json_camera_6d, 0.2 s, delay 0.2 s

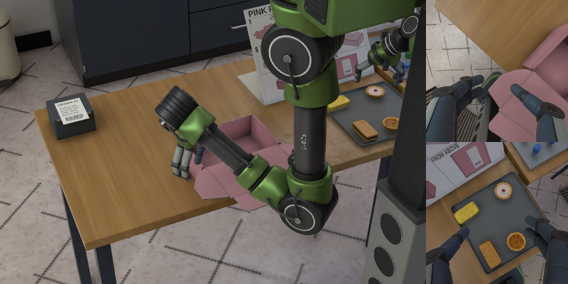R 482 -186 1966, 3 50 87, 100 1 -4, 95, tips 0 -57 145, 12 55 147, -12 55 147. L -53 60 1627, -5 76 64, 49 -54 68, 45, tips 0 32 145, 12 -30 146, -12 -30 146. Base. Camera 2009, -1 -79 -62
{"right": {"position": [0.482, -0.186, 1.966], "rotation": [0.027, -0.867, 0.498, 0.999, 0.006, -0.043], "gripper": 0.095, "thumb": [0.000, -0.057, 0.145], "index": [0.012, 0.055, 0.147], "middle": [-0.012, 0.055, 0.147]}, "left": {"position": [-0.053, 0.060, 1.627], "rotation": [-0.871, -0.347, 0.348, 0.489, -0.544, 0.682], "gripper": 0.045, "thumb": [0.000, 0.032, 0.145], "index": [0.012, -0.030, 0.146], "middle": [-0.012, -0.030, 0.146]}, "base": [0.000, 0.000, 0.000]}

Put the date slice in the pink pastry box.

{"right": {"position": [0.484, -0.187, 1.973], "rotation": [0.028, -0.865, 0.501, 0.999, 0.008, -0.043], "gripper": 0.095, "thumb": [0.000, -0.057, 0.145], "index": [0.012, 0.055, 0.146], "middle": [-0.012, 0.055, 0.147]}, "left": {"position": [-0.052, 0.057, 1.632], "rotation": [-0.870, -0.347, 0.350, 0.490, -0.541, 0.684], "gripper": 0.045, "thumb": [0.000, 0.032, 0.145], "index": [0.012, -0.030, 0.146], "middle": [-0.012, -0.030, 0.146]}, "base": [0.000, 0.000, 0.000]}
